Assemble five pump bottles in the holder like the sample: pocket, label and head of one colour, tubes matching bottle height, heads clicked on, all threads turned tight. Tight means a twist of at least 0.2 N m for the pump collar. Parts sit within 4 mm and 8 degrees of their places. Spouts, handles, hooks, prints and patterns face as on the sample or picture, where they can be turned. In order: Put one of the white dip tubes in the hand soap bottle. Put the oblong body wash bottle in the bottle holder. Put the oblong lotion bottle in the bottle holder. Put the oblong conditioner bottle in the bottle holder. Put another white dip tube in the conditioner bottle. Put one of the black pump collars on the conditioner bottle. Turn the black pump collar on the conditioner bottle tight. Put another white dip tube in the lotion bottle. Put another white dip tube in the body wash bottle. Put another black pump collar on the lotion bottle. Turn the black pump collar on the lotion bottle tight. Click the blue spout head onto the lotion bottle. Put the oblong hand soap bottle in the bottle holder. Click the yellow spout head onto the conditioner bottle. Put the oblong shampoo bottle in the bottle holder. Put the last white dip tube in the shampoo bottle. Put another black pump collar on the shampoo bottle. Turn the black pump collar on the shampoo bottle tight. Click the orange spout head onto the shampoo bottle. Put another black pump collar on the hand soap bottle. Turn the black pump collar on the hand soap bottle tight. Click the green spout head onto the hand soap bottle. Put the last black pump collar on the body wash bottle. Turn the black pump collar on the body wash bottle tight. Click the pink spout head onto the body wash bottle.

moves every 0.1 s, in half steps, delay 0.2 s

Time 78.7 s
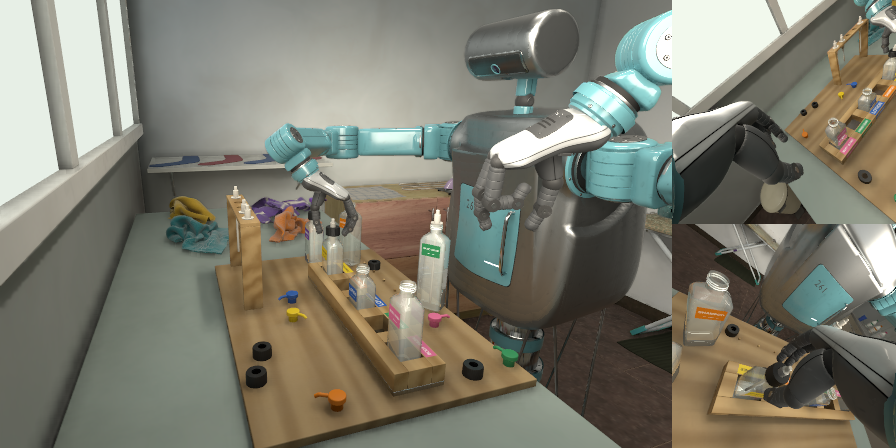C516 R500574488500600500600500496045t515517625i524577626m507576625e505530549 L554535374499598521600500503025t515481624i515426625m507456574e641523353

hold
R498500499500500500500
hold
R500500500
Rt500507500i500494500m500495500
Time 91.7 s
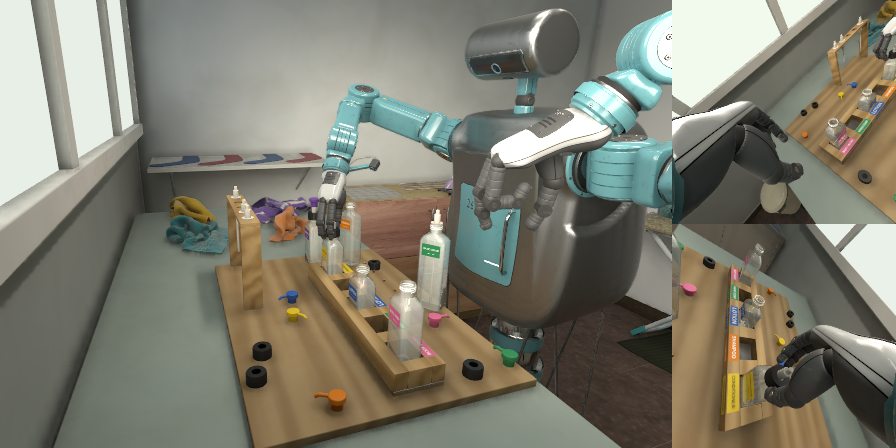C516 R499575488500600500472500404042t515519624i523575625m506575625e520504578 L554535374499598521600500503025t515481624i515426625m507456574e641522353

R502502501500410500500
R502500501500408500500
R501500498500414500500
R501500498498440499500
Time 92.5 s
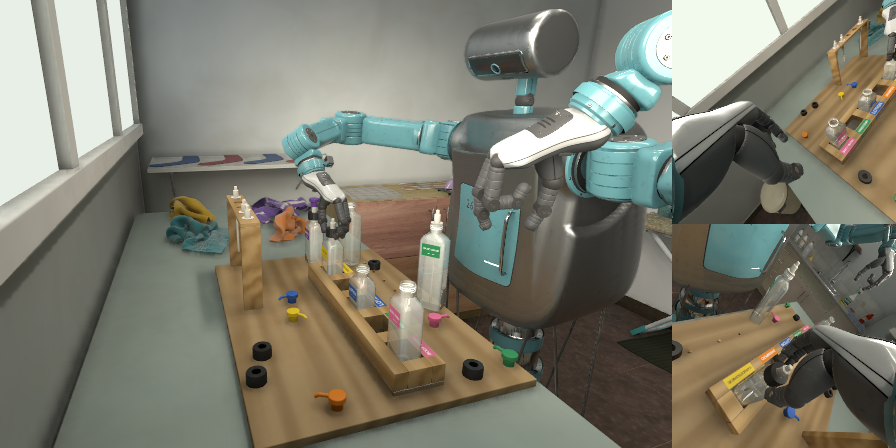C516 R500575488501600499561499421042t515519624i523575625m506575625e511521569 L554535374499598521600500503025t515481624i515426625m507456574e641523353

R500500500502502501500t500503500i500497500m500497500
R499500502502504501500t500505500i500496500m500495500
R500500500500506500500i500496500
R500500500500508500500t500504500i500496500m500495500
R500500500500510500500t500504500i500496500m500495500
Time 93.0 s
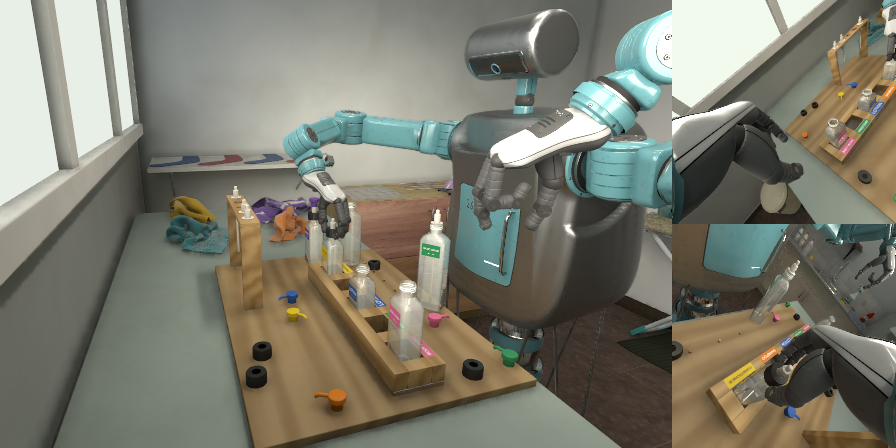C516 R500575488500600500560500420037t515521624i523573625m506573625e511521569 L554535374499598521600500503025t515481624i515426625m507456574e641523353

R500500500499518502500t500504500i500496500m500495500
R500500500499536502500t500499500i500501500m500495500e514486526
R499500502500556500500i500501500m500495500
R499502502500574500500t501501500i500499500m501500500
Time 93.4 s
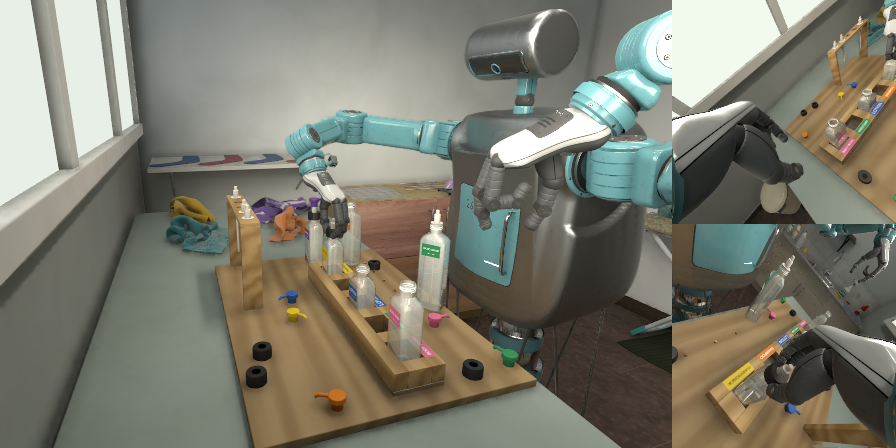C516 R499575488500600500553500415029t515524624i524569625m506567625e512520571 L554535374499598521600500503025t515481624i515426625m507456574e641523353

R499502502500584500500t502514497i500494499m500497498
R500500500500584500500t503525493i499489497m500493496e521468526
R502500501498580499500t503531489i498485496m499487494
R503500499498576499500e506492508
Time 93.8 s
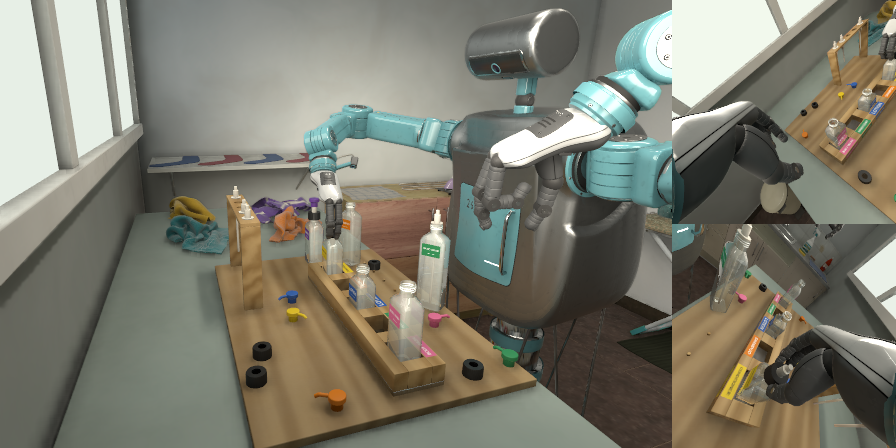C516 R499575488499600501506501400028t515524624i524568625m507565625e517516579 L554535374499598521600500503025t515481624i515426625m507456574e641522353

R500500500498572499500t504528490m499486494
R496500499498558499500
R496500499498532499500i498484495
hold
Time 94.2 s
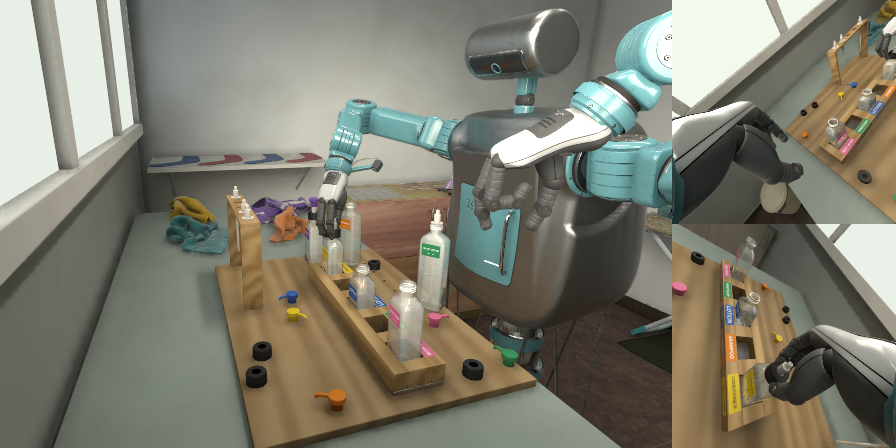C516 R500575488500600500454500411024t513528624i524568625m506565625e519513581 L554535374499598521600500503025t515481624i515426625m507456574e641522353

hold
R500500500500524500500
R500500500502548501500
R501500498500558500500
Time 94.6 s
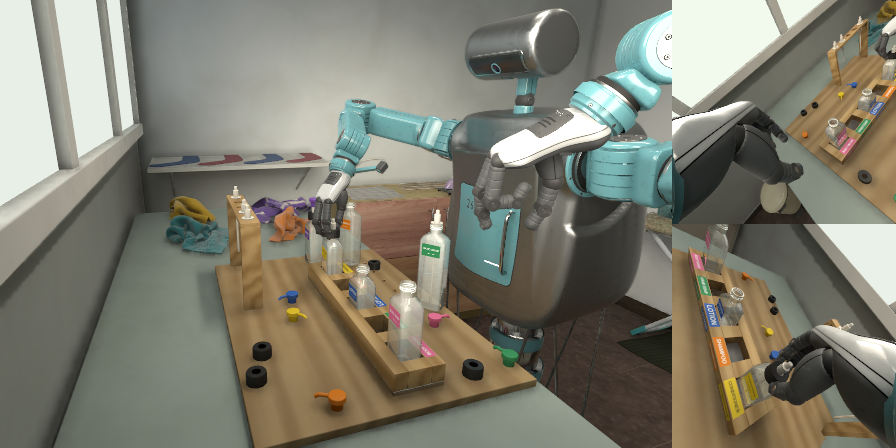C516 R499575488500600500442500419024t514528624i524568625m506564624e518513580 L554535374499598521600500503025t515481624i515426625m507456574e641522353

R501500498500556500500
R500500500499536502500
R500500500499514502500
Rt508527490m500487495
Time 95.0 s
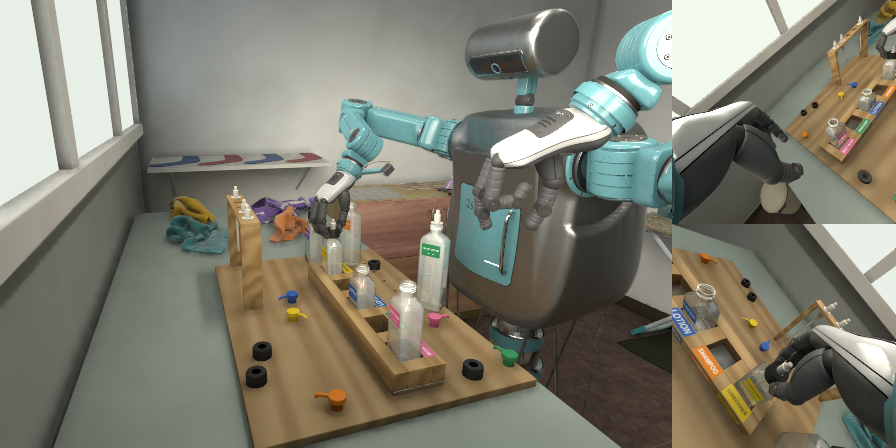C516 R499575488500600500416500445023t513528624i524568625m506564624e515513574 L554535374499598521600500503025t515481624i515426625m507456574e641522353

hold
R498500499
R498500499500514500500e494490485
R500500500500534500500
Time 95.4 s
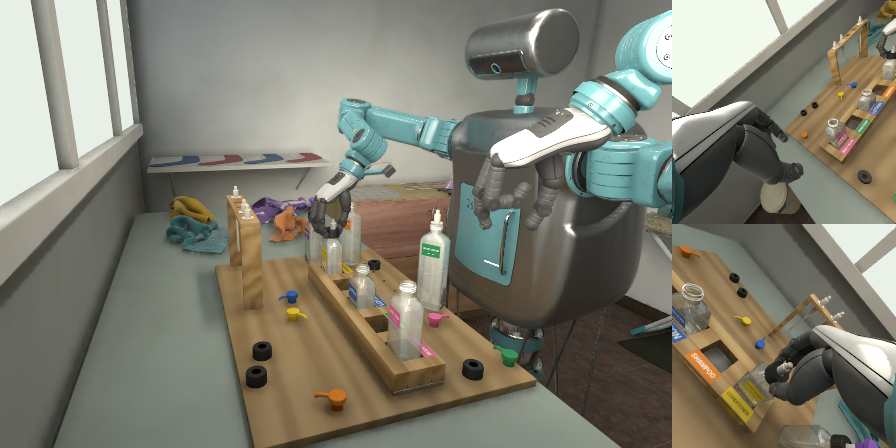C516 R499575488500600500413500450023t513528624i525567625m506564625e514513573 L554535374499598521600500503025t515481624i515426625m507456574e641522353

R500500500500548500500
R500500500500554500500
R498500499500544500500
R498500499500524500500t512527490
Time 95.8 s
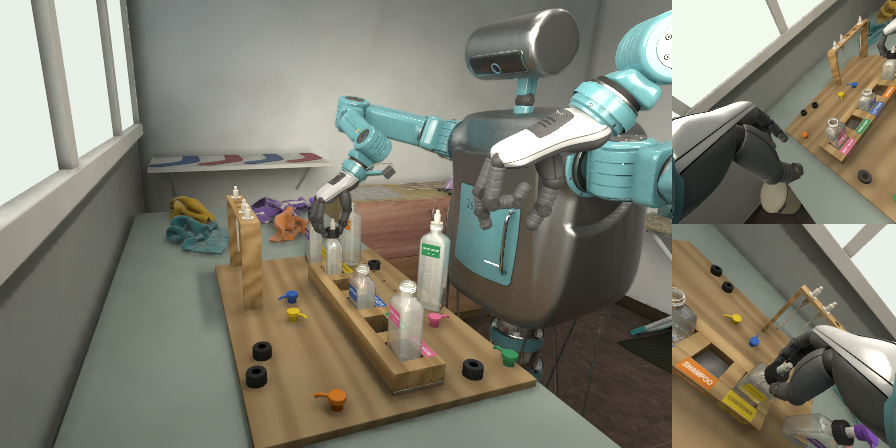C516 R499575488500600500405500468023t512528624i525567625m506564625e512511568 L554535374499598521600500503025t515481624i515426625m507456574e641522353

hold
R499500502t515528490m499486494
hold
R500500500500504500500
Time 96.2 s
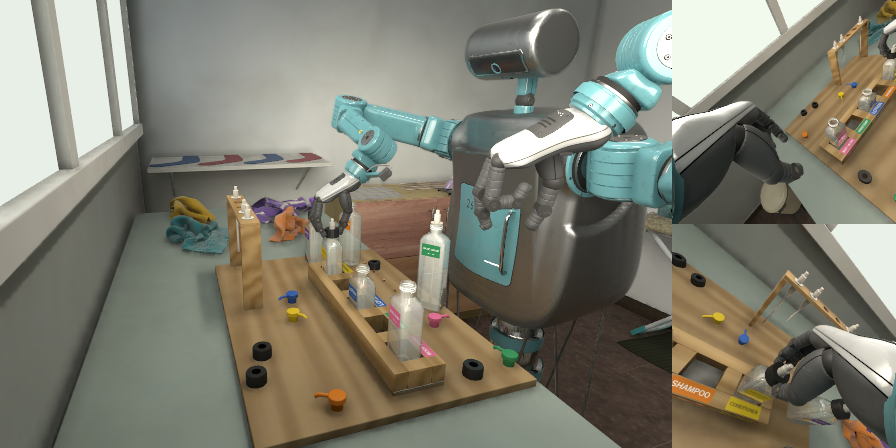C516 R499575488500600500401500488022t509528623i525566625m507565625e510511562 L554535374499598521600500503025t515481624i515426625m507456574e641522353

R500500500500520500500t516528490e495490477
R500500500500536500500
R498500499500544500500
R498500499500544500500t518529489i496486495
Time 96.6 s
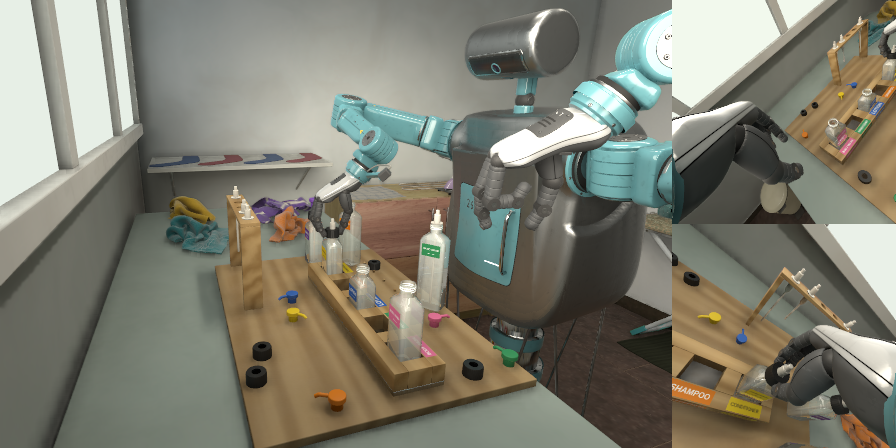C516 R500575488500600500400500496023t509528623i525566625m507564625e510510560 L554535374499598521600500503025t515481624i515426625m507456574e641522353

R497500501500530500500
hold
Rt521529489
hold
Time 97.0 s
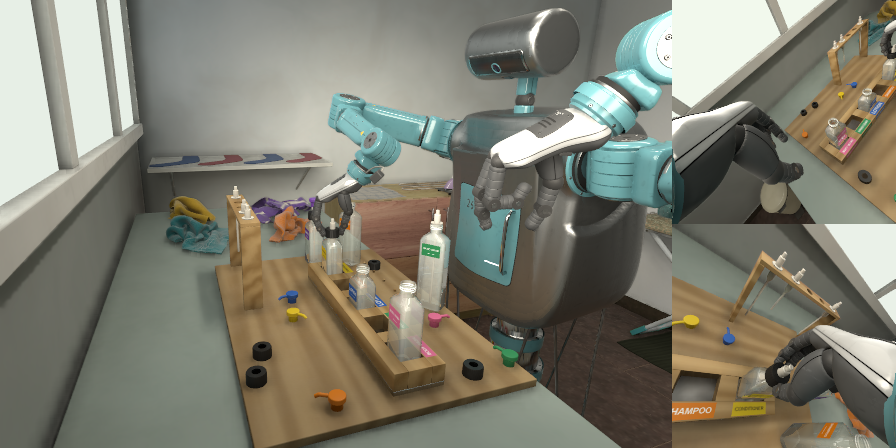C516 R500575488500600500402500518022t507528623i525565625m507564625e508510553 L554535374499598521600500503025t515481624i515426625m507456574e641522353

hold
Rt512515496i498493498m499493497
Rt499500500i500499500m500499500
Rt500499500i500501500m500501500
Rt501499500i500502500m500502500
Rt503499500i500503500m500503500
Rt502498500i500503500m500503500
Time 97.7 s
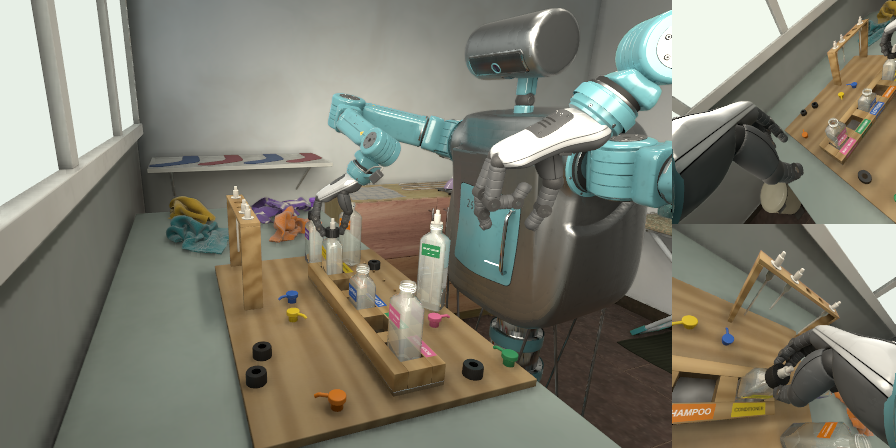C516 R499575488500600500402500519025t505526623i525565625m506565625e508510553 L554535374499598521600500503025t515481624i515426625m507456574e641522353

Rt505491500i499509500m500508500
Rt506491501m500509500
Rt506494501
Rt504498501
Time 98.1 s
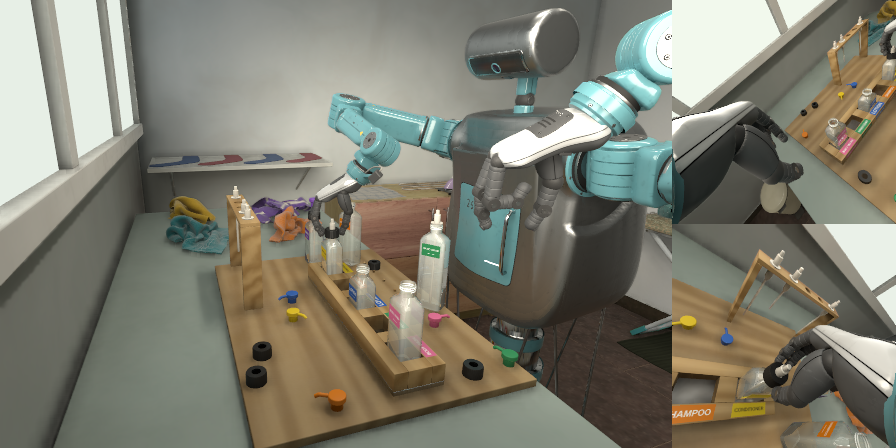C516 R499575488500600500402500520032t508523623i525570625m506569625e508510553 L554535374499598521600500503025t515481624i515426625m507456574e641522353

hold
Rt502500500
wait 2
R500492500
R500480500
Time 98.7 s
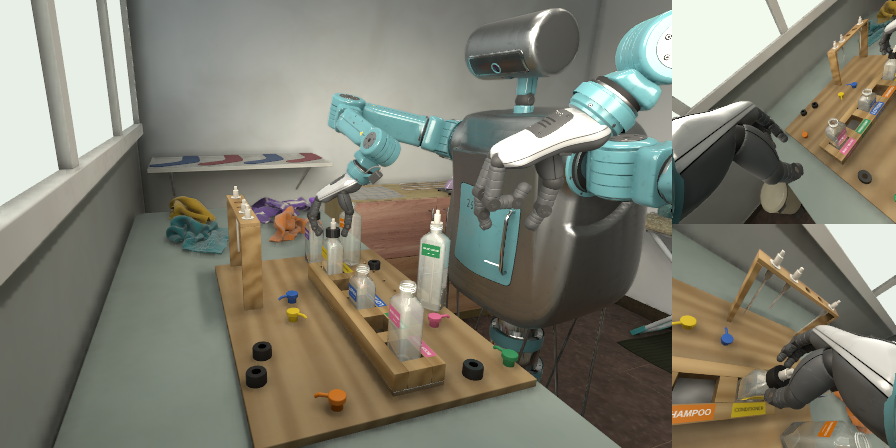C516 R499575488500600500402500520045t515517624i524576625m506576625e508510553 L554535374499598521600500503025t515481624i515426625m507456574e641522353

R498462499
R492440497
R477426492500496500500e514460509
R452422485500490500500
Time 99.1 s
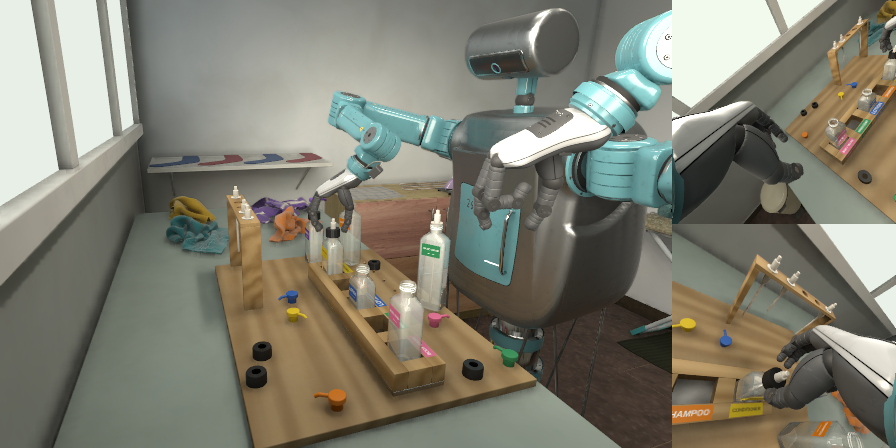C516 R499571488500600500402500520045t515517624i524576625m506576625e509508553 L554535374499598521600500503025t515481624i515426625m507456574e641522353

R434426481500486500500
R426428481500486500500
R422436479500486500500
R417444476499486502500
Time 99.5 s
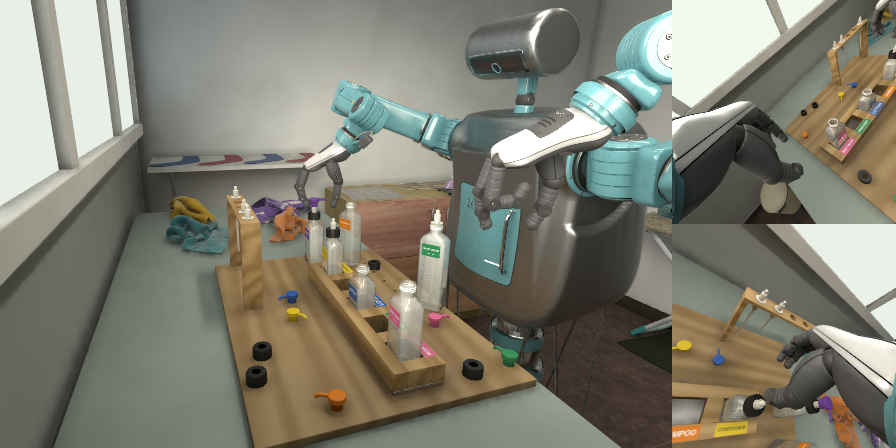C516 R491555486500600500401500514045t515517624i524576625m506576625e511501555 L554535374499598521600500503025t515481624i515426625m507456574e641522353

R409460475499484502500e498494476
R404478473501484503500e495498466
R404494473501486503500
R409508475499486502500
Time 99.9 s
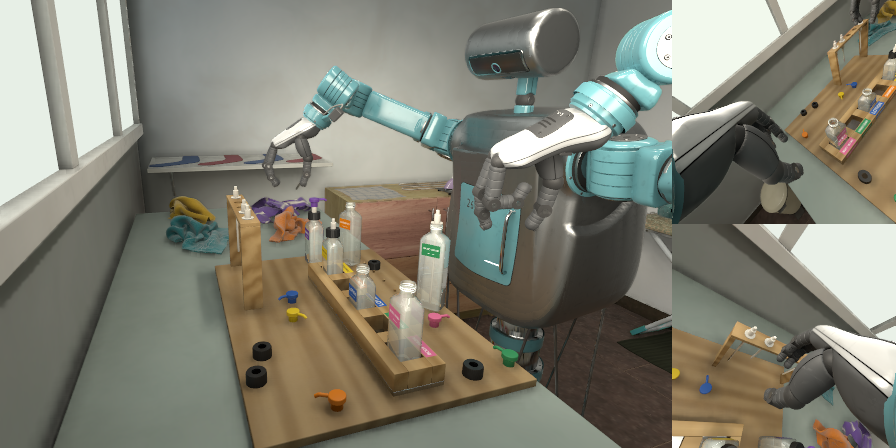C516 R473544481501600500400501504045t515517624i524576625m506576625e511499552 L554535374499598521600500503025t515481624i515426625m507456574e641522353

R424514480499488502500
R448514486499492502500
R472510490
hold
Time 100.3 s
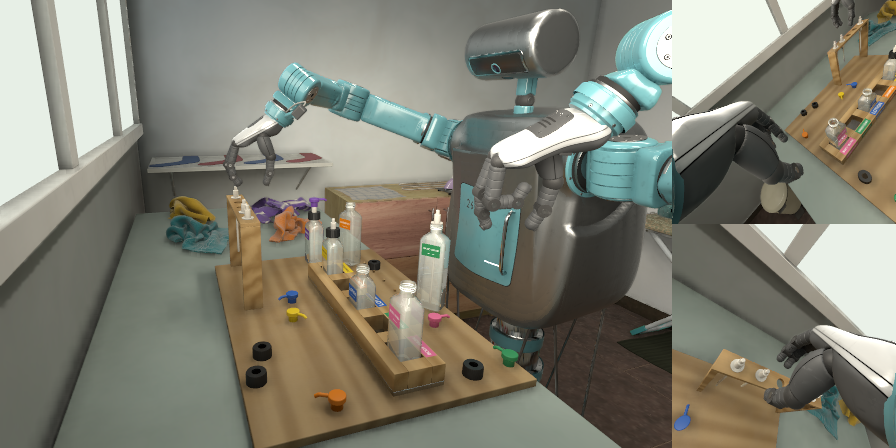C516 R455544476501600501400501494045t515517624i524576625m506576625e509502544 L554535374499598521600500503025t515481624i515426625m507456574e641523353

hold
hold
hold
R499514502t500505500i500495500m500495500
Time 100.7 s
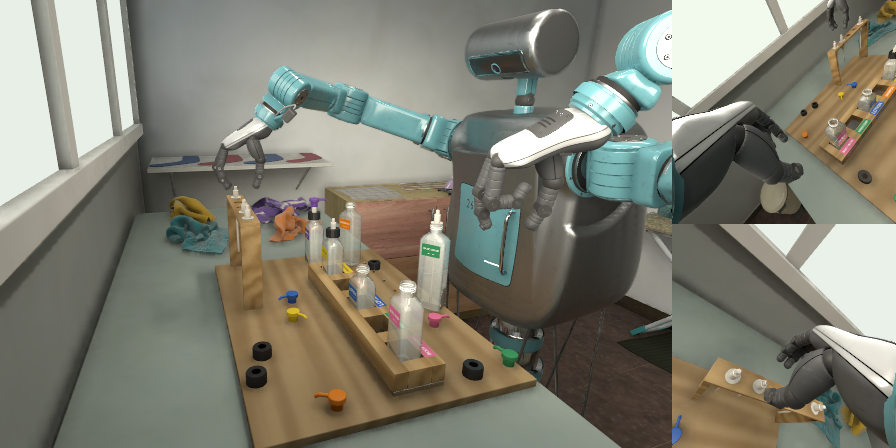C516 R451545475500600500400500492045t515517624i524576625m506576625e508504542 L554535374499598521600500503025t515481624i515426625m507456574e641523353

R499530502t500510500i500490500m500490500
R501546503t501507499i499498500m500497499
R502550501t500500501i499500500m500499500e495516507
R500544500t500502500i500497500m500497500
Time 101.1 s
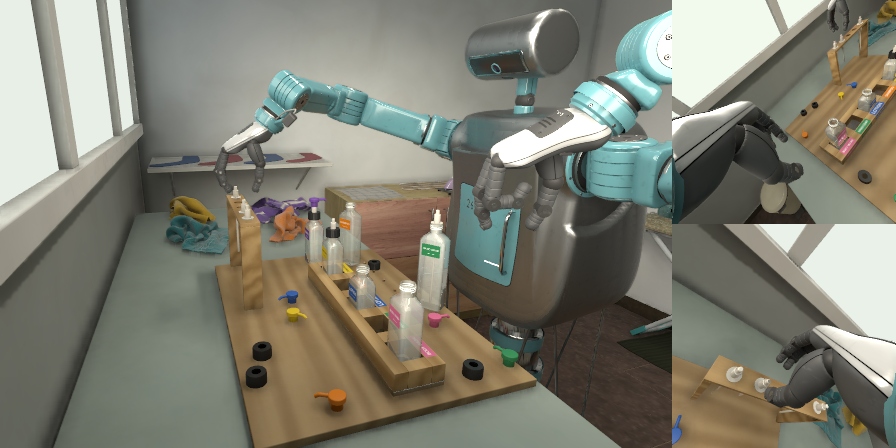C516 R451548475500600500400500492037t515521624i524572625m506572625e508505543 L554535374499598521600500503025t515481624i515426625m507456574e641523353

R500530500i500496501m500496501
R500516500t500505500i500496500m500496500
R500506500t500506499
Rt501516496i499493498m500493497
